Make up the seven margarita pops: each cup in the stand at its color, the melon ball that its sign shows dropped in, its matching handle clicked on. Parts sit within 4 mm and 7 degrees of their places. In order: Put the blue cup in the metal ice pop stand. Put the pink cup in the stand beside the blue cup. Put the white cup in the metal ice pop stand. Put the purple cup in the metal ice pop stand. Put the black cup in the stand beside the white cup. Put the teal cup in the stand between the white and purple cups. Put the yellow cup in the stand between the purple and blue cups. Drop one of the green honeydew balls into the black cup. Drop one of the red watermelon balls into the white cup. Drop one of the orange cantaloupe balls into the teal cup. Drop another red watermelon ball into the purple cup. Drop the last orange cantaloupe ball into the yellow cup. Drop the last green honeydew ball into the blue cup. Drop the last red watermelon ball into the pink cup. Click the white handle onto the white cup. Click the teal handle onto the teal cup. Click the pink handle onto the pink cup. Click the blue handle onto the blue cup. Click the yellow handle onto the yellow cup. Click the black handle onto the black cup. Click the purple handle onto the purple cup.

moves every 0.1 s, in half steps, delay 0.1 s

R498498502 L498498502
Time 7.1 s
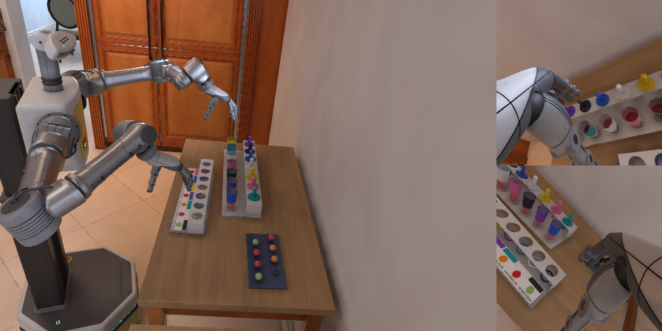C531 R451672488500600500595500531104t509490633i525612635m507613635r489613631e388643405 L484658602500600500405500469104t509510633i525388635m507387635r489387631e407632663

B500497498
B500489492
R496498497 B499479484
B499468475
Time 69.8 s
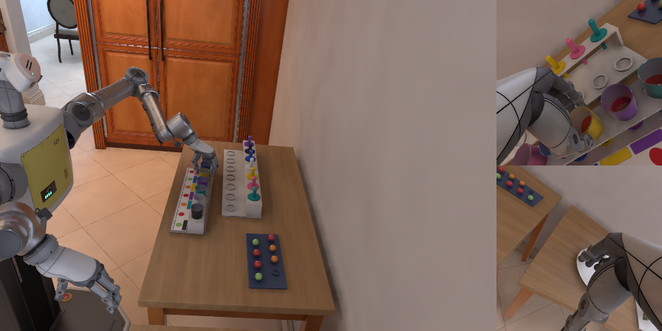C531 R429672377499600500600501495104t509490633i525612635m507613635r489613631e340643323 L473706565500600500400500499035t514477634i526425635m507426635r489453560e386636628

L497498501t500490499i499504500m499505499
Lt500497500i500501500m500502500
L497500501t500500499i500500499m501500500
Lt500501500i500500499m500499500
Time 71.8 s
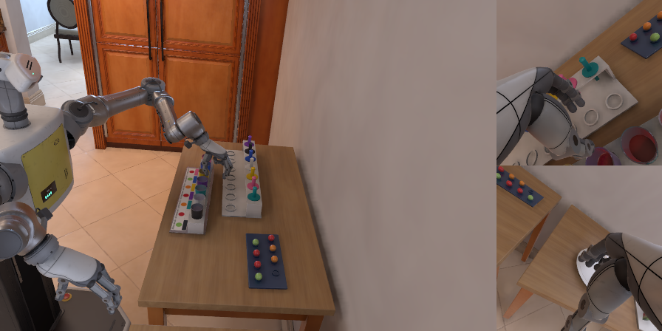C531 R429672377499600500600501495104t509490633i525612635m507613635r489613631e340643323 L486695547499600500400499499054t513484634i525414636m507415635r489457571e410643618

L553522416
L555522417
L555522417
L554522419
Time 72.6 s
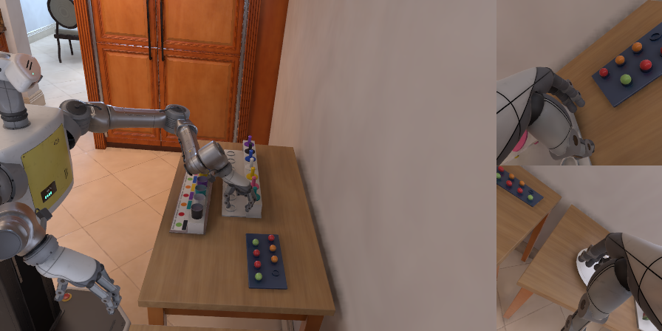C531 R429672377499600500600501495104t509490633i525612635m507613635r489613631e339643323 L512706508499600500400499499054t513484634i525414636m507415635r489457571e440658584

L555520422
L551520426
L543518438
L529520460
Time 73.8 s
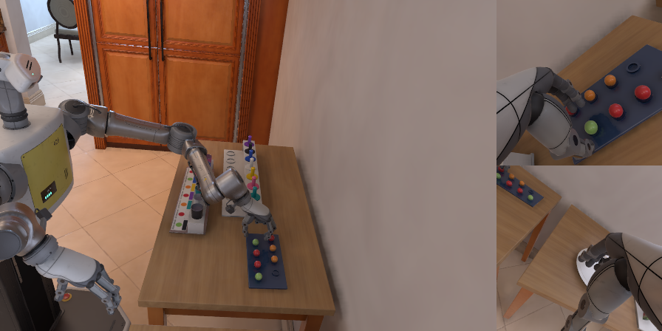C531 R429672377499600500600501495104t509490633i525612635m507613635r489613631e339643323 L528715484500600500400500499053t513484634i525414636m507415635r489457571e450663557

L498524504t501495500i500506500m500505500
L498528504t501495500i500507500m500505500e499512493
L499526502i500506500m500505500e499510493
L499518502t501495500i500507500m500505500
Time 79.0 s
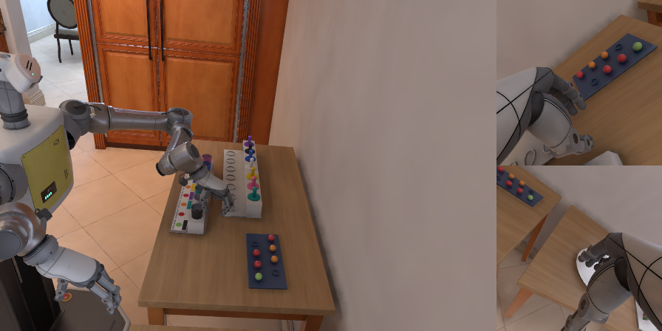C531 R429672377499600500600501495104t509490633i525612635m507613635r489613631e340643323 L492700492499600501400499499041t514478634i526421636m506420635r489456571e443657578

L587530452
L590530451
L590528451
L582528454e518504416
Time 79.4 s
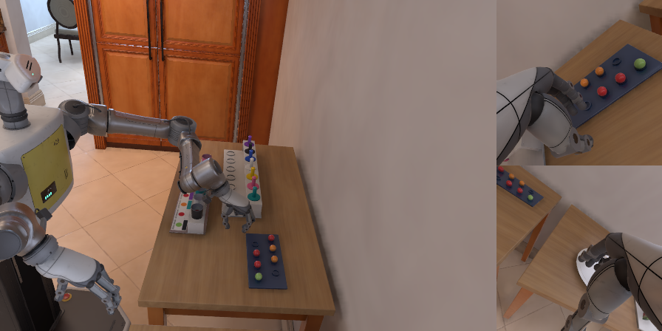C531 R429672377499600500600501495104t509490633i525612635m507613635r489613631e340643323 L512707481498600501400498499041t514478634i526421636m506420635r489456571e449660562

L571526459
L549524474
L525526487
L511516496
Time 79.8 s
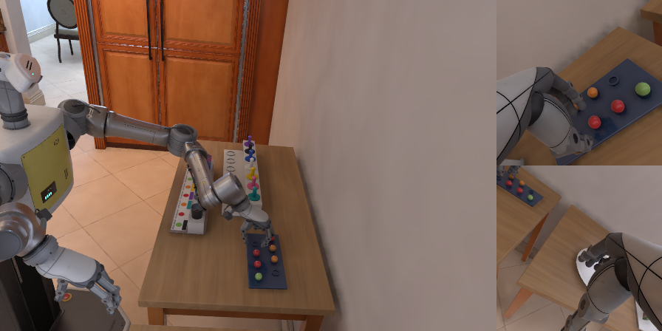C531 R429673377499600500600501495104t509490633i525612635m507613635r489613631e339643323 L527713472498600501400498499041t514478634i526421636m506420635r489456571e452661546

hold
hold
hold
hold
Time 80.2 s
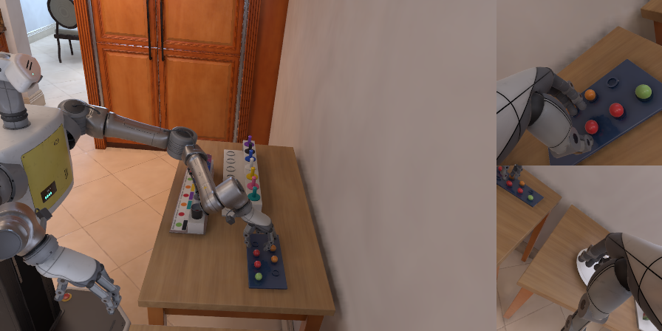C531 R429672377499600500600501495104t509490633i525612635m507613635r489613631e339643323 L529715471500600500400500499041t514478634i526421636m506420635r489456571e452662545

hold
L498514504t501496500i500504500m500503500
L498528504t501495500i500506500m500504500
L499534502t501495500i500506500m500504500
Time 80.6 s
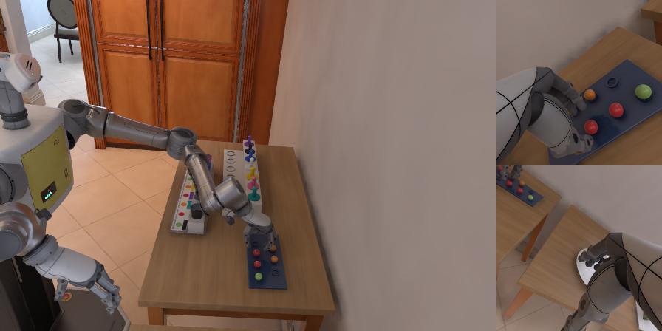C531 R429672377499600500600501495104t509490633i525612635m507613635r489613631e339643323 L529716471500600500400500499039t514477634i526422636m506421635r489456571e451663545

L497528501t501496500i500506500m501504500
L497516501t501496500i500506500m501504500
Lt501496500i500506500m500504500
Lt501496500i500506499m500504500
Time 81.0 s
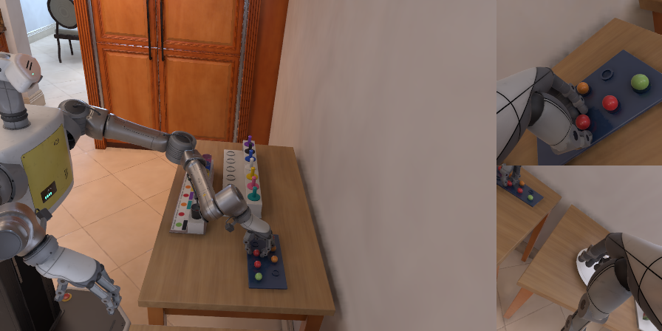C531 R429672377499600500600501495104t509490633i525612635m507613635r489613631e339643323 L529722471500600500400500499028t515471634i526429636m507426635r489456571e451666544

Lt501496500i500506499m500504500
Lt500501500i500501500m500504500
L498496504m500504500
L497482503m500505500
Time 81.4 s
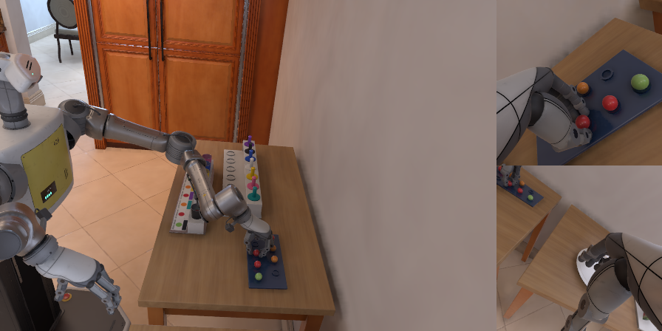C531 R429672377499600500600501495104t509490633i525612635m507613635r489613631e339643323 L529723471500600500400500499019t515469634i526434636m507432635r489456571e451666544

L496464505m500505500
L485452513m500505500
L469448525t500496499i500502499m500500499e502472540
L448454542t501491498i499504499m500501499r500500499
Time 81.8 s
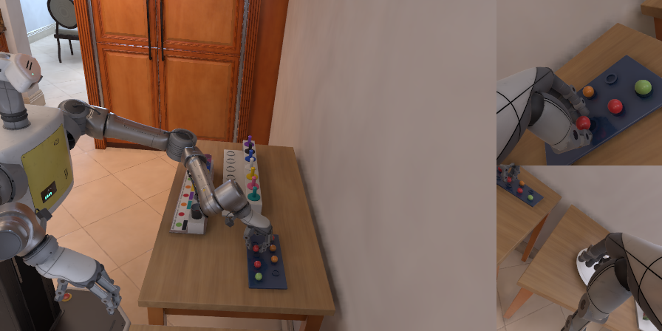C531 R429672377499600500600501495104t509490633i525612635m507613635r489613631e339643323 L528716472500600500400500499019t515471634i526434636m507437636r489456571e451664546

L433462557t501487497i499506498m499503498r500500497
L425470565t501486496i499507498m499506497
L422472566t501487497m499507497r500500497
L422472566t501487497i499508498r500500497e475482581
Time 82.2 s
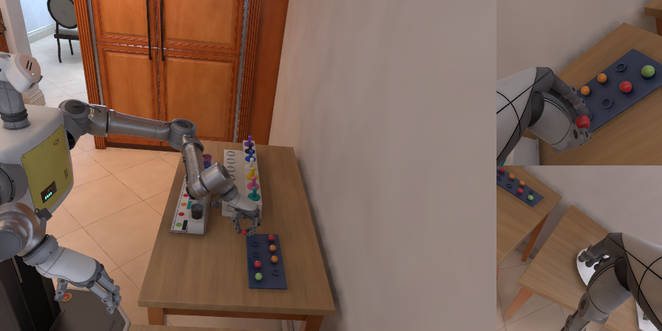C531 R429672377499600500600501495104t509490633i525612635m507613635r489613631e339643323 L515708483501600500400501499015t516467634i526435635m506436635r489456568e448661563

L422472566t501487497m500506498r500500497
L422470566t501487497r500500497
L421472568t500487496r500499497
L421472568t500487496r500499497
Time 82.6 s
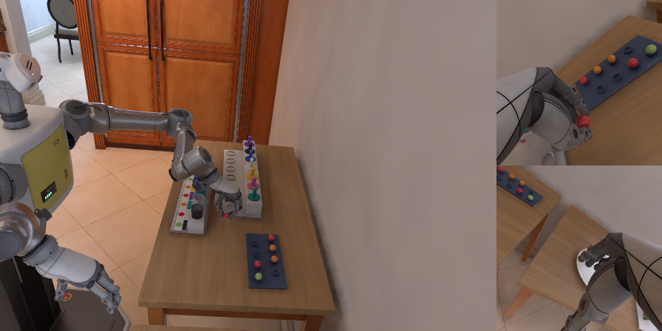C531 R429672377499600500600501495104t509490633i525612635m507613635r489613631e339643323 L501703495501600500400501499015t516467634i526436636m506437635r489456565e442658581

L422472566t500487496
L424472562t500487496i498508497r500499498e455474565
L427476559t500487496e455470561
L440488550t500487496r500499499
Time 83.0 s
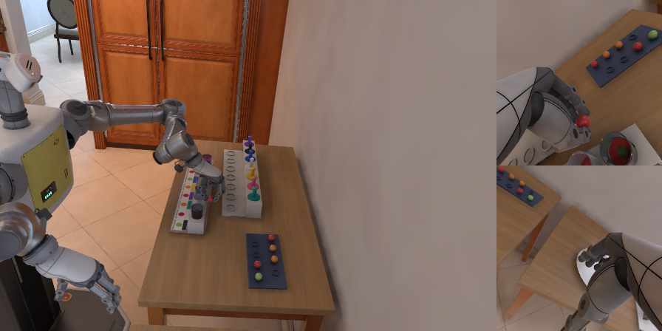C531 R429672377499600500600501495104t509490633i525612635m507613635r489613631e339643323 L483696510501600500400501499015t516467634i526436636m506437635r489455562e432654597

L457504538t500487496r500499499
L477518522t500487497m500505498
L489528510t500489497i499506498m500504498
L497520503t499491498i499505498m500503499
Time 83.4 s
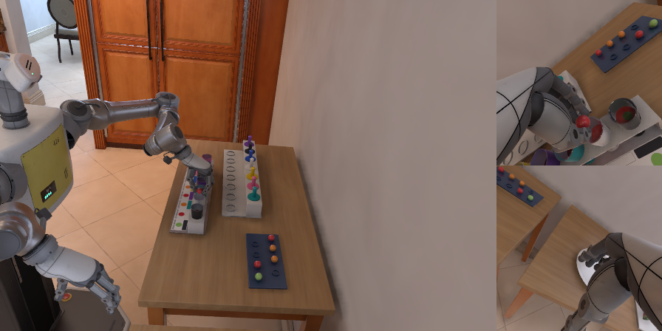C531 R428672377499600500600501495104t509490633i525612635m507613635r489613631e339643323 L474695518501600500400501499015t516467634i526436635m506437635r489454560e425652605

Lt499491498
L497500501t499491498
Lt499491497
Lt499493498i499504499m500502499
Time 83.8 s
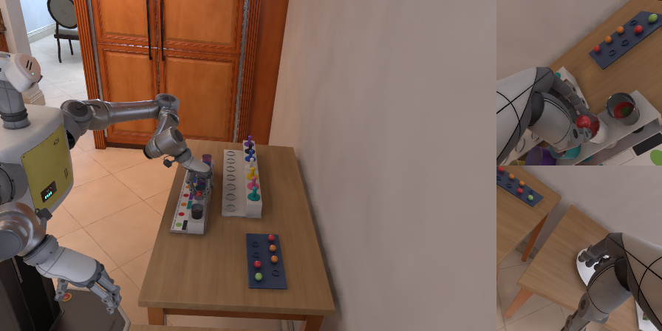C531 R429672377499600500600501495104t509490633i525612635m507613635r489613631e339643323 L473699518500600500400500499015t516468634i526436635m507437635r489454560e424654605

Lt500498500i500501500m500501500
L499500502t500501500i500499500m500499500
hold
Li500499500m500499500
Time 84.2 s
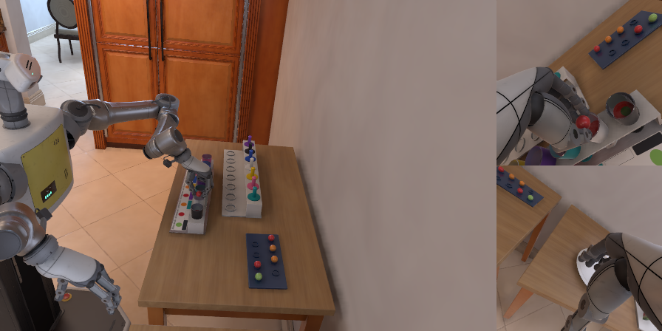C531 R429672377499600500600501495104t509490633i525612635m507613635r489613631e339643323 L473699518500600500400500499017t515469634i526435635m507436635r489454560e424654605

Lt500501500i500499500m500499500
Lt500503500i500497500m500497500
Lt499506500i500492500m500491500r500501503
L497496501t499508500i500489500m500488500r500502506
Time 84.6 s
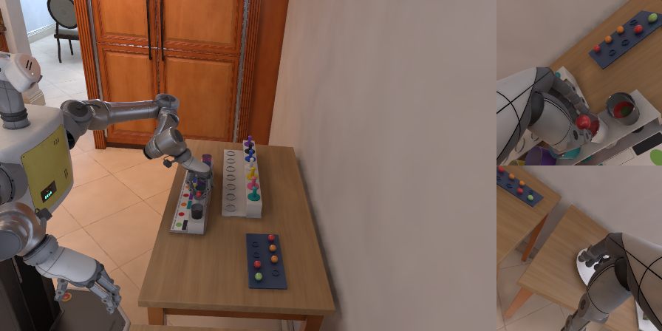C531 R429672377499600500600501495104t509490633i525612635m507613635r489613631e339643323 L473699518500600500400500499020t515470634i526434635m507435635r489454560e424654605

L500482500t499507500i500490500m500489500r500502508
L508470497t500503500m500494500r500501506
L526478485r500501505
L547496473i499500500
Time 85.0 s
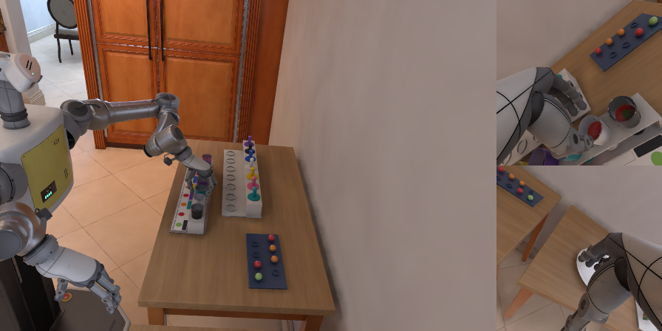C531 R429672377499600500600501495104t509490633i525612635m507613635r489613631e339643323 L474697518500600500400500499040t514478634i526422635m507422635r489456567e425652605

L570512461
L585522453e547518440
L589526448e548518432
L590526446e545520428
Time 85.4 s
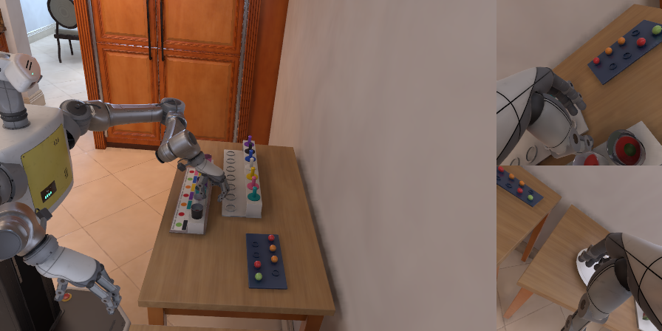C531 R429672377499600500600501495104t509490633i525612635m507613635r489613631e340643323 L488698510499600500400499499041t514478634i525421635m507421635r489457571e434654595

L592526447e542518425
L591528449
L590528451
L591528449
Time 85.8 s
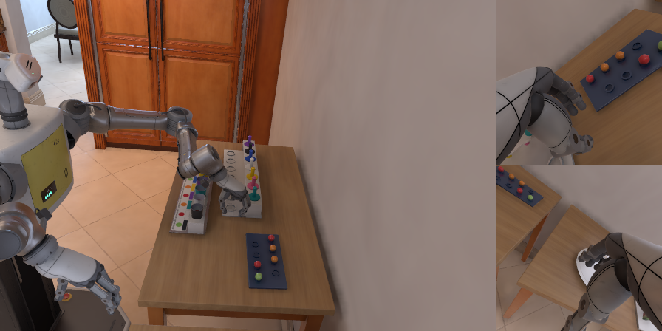C531 R429672377499600500600501495104t509490633i525612635m507613635r489613631e339643323 L506703500498600501400498499041t514478634i525421635m507421635r489457571e443657578

L594526448
L591526449e526510402
L587526452e523502399
L581524455
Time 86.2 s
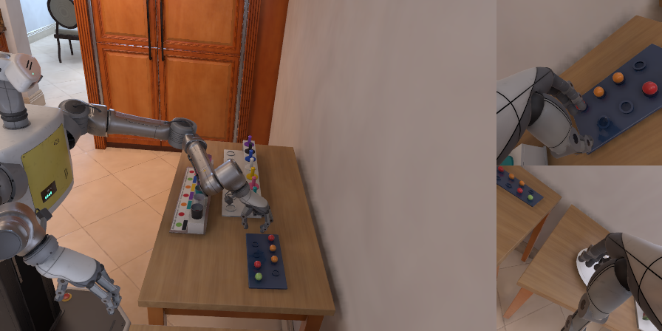C531 R429672377499600500600501495104t509490633i525612635m507613635r489613631e339643323 L526710488498600501400498499041t514478634i525421635m507421635r489457571e450660559

L561516466
L540510479
L519504491
hold
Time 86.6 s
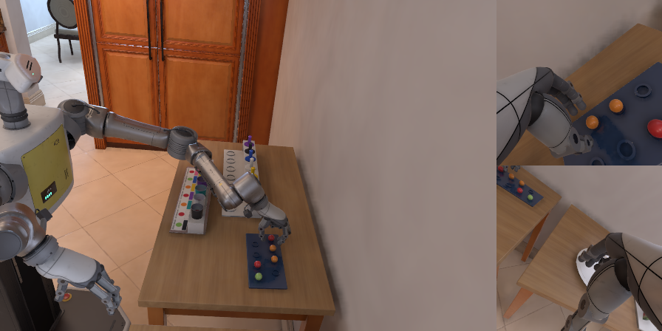C531 R429673377499600500600501495104t509490633i525612635m507613635r489613631e339643323 L543715479499600500400499499041t514478634i525421635m507421635r489457571e452660541

hold
hold
hold
hold
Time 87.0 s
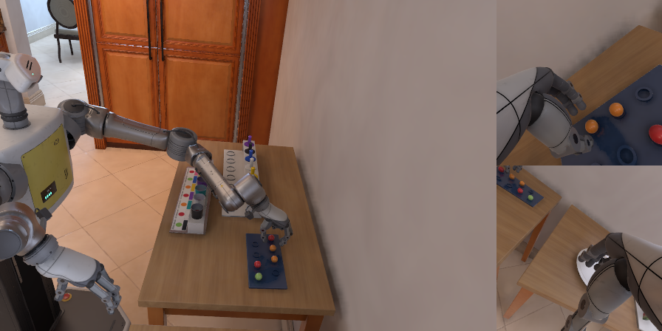C531 R429672377499600500600501495104t509490633i525612635m507613635r489613631e339643323 L543715478500600500400500499041t514478634i525421635m507421635r489457571e452660540

L499514502t500498500i500501500m500502500
L502528501t501495500i500505500m500505500
L501534503t501495500m500505500
L499530502t501495500i500505500m500505500
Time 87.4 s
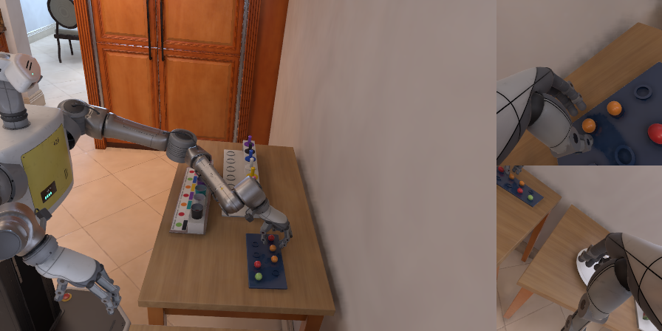C531 R428672377499600500600501495104t509490633i525612635m507613635r489613631e339643323 L544718478500600500400500499037t514476634i525423635m507423635r489457571e452662539

L497518501t501496500i500505500m500505500
Lt501496500i500505500m500505500
Lt501496500i500505500m500505500
Lt501496500i500505500m500505500
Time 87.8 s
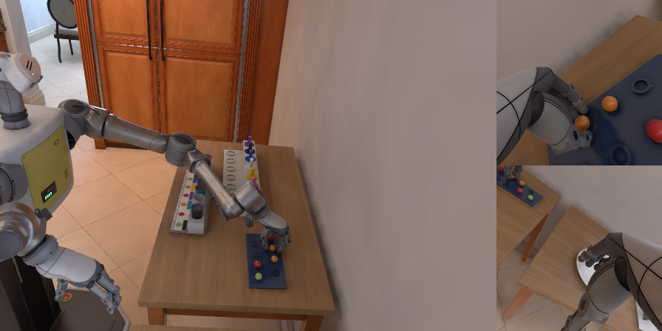C531 R429672377499600500600501495104t509490633i525612635m507613635r489613631e339643323 L544723478500600500400500499026t515471634i525429635m507429635r489457571e451665538

Lt501496500i500505500m500505500
Lt500501500i500505500m500505500
Lt500499500i500501500m500501500
L497496503t501492498i500502499m500502499r500500499
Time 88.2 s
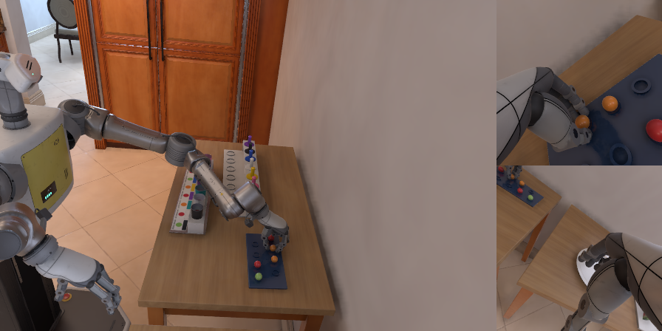C531 R429672377499600500600501495104t509490633i525612635m507613635r489613631e339643323 L544723478500600500400500499018t515469635i526435636m507435636r489457571e451665538

L497482503t502486496i499504498m500504497r500500497
L494462504t502484496i499507498m500506497
L484446512t501486496i499507498r500500497
L469440525t501487496i499508497m500507497r500500497e504468550
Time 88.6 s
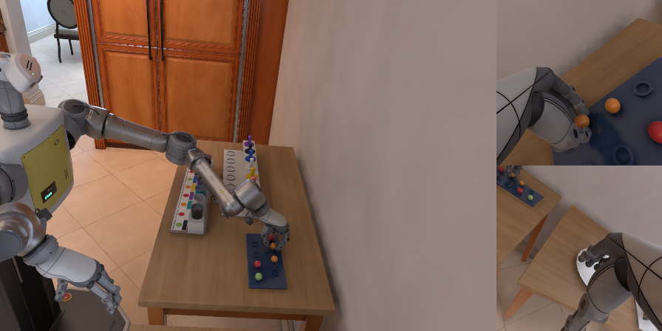C531 R429672377499600500600501495104t509490633i525612635m507613635r489613631e339643323 L544720478500600500400500499015t516466634i526434635m507435635r489457569e452663539

L445448543t501487496r500500497
L428464558t501487496r500500497
L418476566t501487496i498507498r500499497
L415480567t501487496r500499497
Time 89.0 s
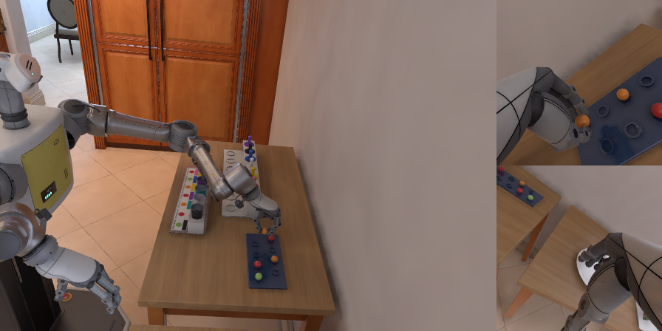C531 R429672377499600500600501495104t509490633i525612635m507613635r489613631e339643323 L535709485501600500400501499015t516466634i526435635m507435635r489457565e450659557

L416480565t501487496e471490590
L416480565t501487497r500499498
L415480567t501487497
L415480567t501487497r500498499
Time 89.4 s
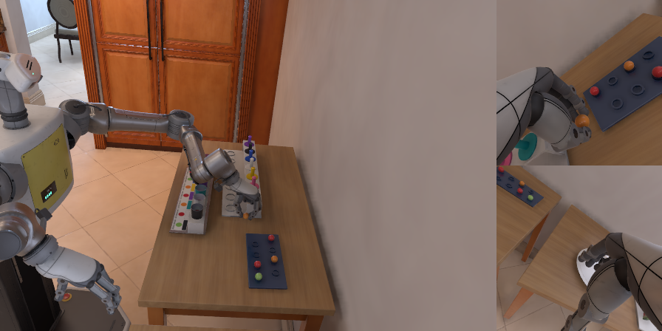C531 R429672377499600500600501495104t509490633i525612635m507613635r489613631e339643323 L516705500501600500400501499015t516466634i525435635m507435635r489455562e443658578

L415480567t501486496
L415480567t501486496m499506498e451478575
L417480568t501486496e448470573
L415482567t501486496
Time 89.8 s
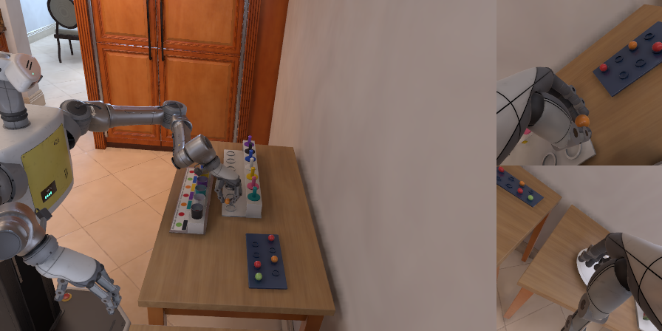C531 R429672377499600500600501495104t509490633i525612635m507613635r489613631e339643323 L498700514501600500400501499015t516466634i525435635m507436635r489454561e433655595

L416480565t501486496
L419480564t501486496
L432486555t501486496
L448496542t501486496
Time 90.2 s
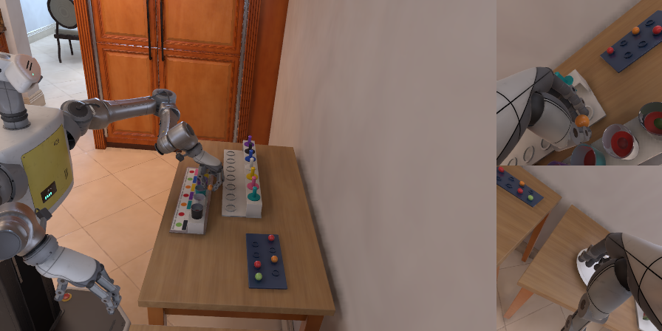C531 R429672377499600500600501495104t509490633i525612635m507613635r489613631e339643323 L482697526501600500400501499015t516466634i525435635m506436635r489454561e419649611

L469512525t501486496
L486524511t501486496
L494518504t501486496
L497506501t501486496
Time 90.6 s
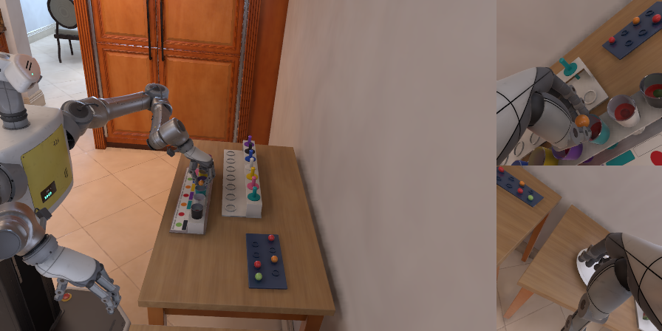C531 R428672377499600500600501495104t509490633i525612635m507613635r489613631e340643323 L473698534500600500400500499015t516466634i525435635m506436635r489454561e412648616

Lt501486496
Lt501486496
Lt500490497i499505498m500504498
Lt500496499i500502499m500502499
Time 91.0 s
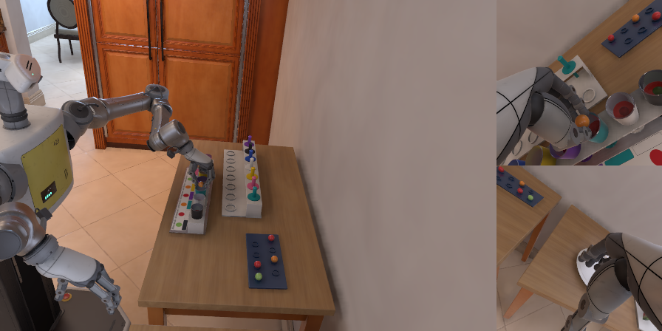C531 R429672377499600500600501495104t509490633i525612635m507613635r489613631e340643323 L473699534500600500400500499015t516466634i525435635m506436635r489454561e411648616

L499500502t500501500i500499500m500499500
hold
L497500501i500499500m500499500
Lt500501500i500499500m500499500
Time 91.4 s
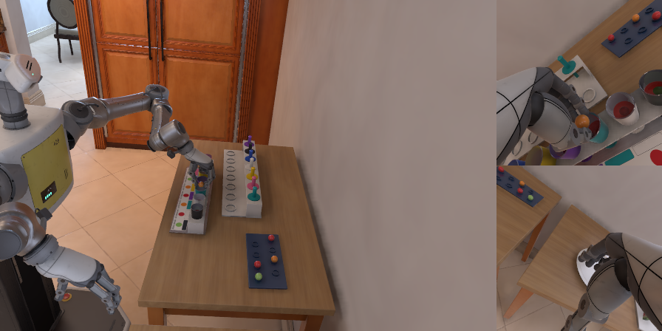C531 R429672377499600500600501495104t509490633i525612635m507613635r489613631e340643323 L473699534500600500400500499018t515468634i526433635m507434635r489454561e411648616

Lt500503500i500497500m500497500
Lt499507500i500493500m500491500r500501503
L497496501t499508500i500490500m500489500r500502506
L500484500t499507500i500491500m500491500r500503507
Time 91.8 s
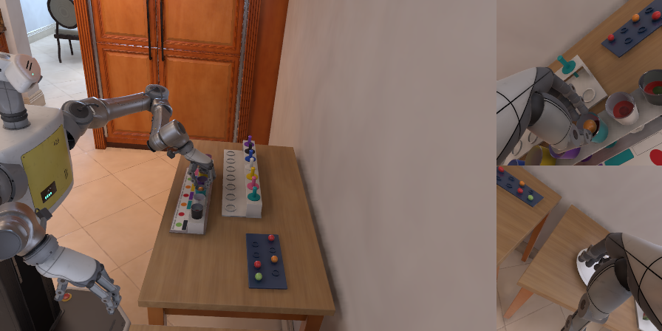C531 R429672377499600500600501495104t509490633i525612635m507613635r489613631e340643323 L473699534500600500400500499022t515470634i526431635m507432635r489454561e411649616

L506472496r500501506
L522476486r500501504
L539488476r500500503e540498470
L560504463
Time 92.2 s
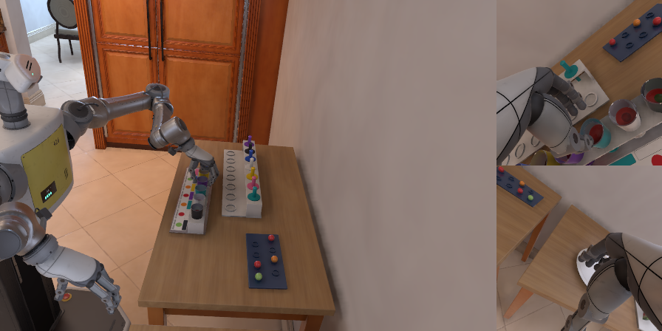C531 R428672377500600500600500495104t509490633i525612635m507613635r489613631e340643323 L475695532500600500400500499041t514478634i526421635m507421635r489456569e414647615

L575516455
L581522451
L582522449
L582520449
